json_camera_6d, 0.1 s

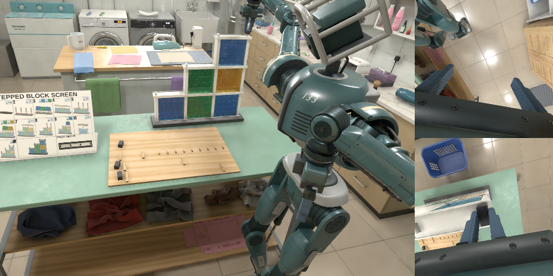R 214 -578 1555, -12 74 66, 96 -8 27, 19. L 232 147 704, -7 84 54, -35 48 -80, 110. Base. Camera 855, 7 -84 -53
{"right": {"position": [0.214, -0.578, 1.555], "rotation": [-0.254, -0.668, 0.699, 0.959, -0.082, 0.270], "gripper": 0.019}, "left": {"position": [0.232, 0.147, 0.704], "rotation": [0.934, 0.246, -0.259, -0.350, 0.483, -0.803], "gripper": 0.110}, "base": [0.000, 0.000, 0.000]}

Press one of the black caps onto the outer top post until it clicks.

{"right": {"position": [0.214, -0.570, 1.559], "rotation": [-0.255, -0.667, 0.700, 0.959, -0.083, 0.270], "gripper": 0.000}, "left": {"position": [0.232, 0.147, 0.703], "rotation": [0.934, 0.246, -0.259, -0.350, 0.483, -0.803], "gripper": 0.110}, "base": [0.000, 0.000, 0.000]}
